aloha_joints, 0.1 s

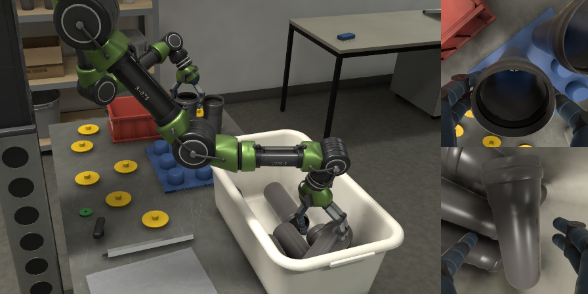R joints 21 32 60 12 -109 36, 621 -433 177, 19 -28 -94, 54 -77 34, 98, tips 0 -58 145, 12 57 147, -12 57 147. L joints 28 5 103 37 -92 116, 492 368 215, 0 0 -100, 74 -67 -1, 75, tips 0 46 145, 12 -47 147, -12 -46 147. Torso joints 715. Base. Camera -37 -1298 1038, 32 80 -50, 93 -35 4
[0.497, 0.087, 1.805, 0.647, -1.607, 2.033, 0.60, 0.000, 0.046, 0.145, 0.012, -0.047, 0.147, -0.012, -0.046, 0.147, 0.365, 0.553, 1.052, 0.203, -1.899, 0.632, 0.78, 0.000, -0.058, 0.145, 0.012, 0.057, 0.147, -0.012, 0.057, 0.147, 0.715, 0.000, 0.000, 0.000]

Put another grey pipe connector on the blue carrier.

[0.497, 0.075, 1.757, 0.646, -1.558, 1.996, 0.48, 0.000, 0.017, 0.140, 0.012, -0.021, 0.144, -0.012, -0.022, 0.144, 0.382, 0.605, 0.882, 0.172, -1.794, 0.572, 0.80, 0.000, -0.060, 0.145, 0.012, 0.058, 0.146, -0.012, 0.059, 0.146, 0.716, 0.000, 0.000, 0.000]
